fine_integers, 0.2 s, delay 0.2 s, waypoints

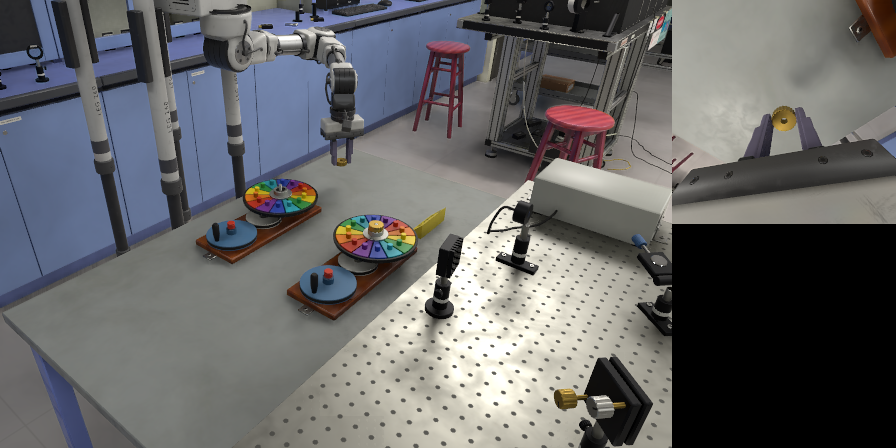R 552 66 76, 0 1 -100, -68 -73 -1, 32. Base. Camera 1139 -1169 693, -37 77 -52, 89 45 2
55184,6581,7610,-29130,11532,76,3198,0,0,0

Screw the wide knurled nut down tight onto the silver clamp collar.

54266,-4227,10027,-31414,165,-24,2531,8,43,-1
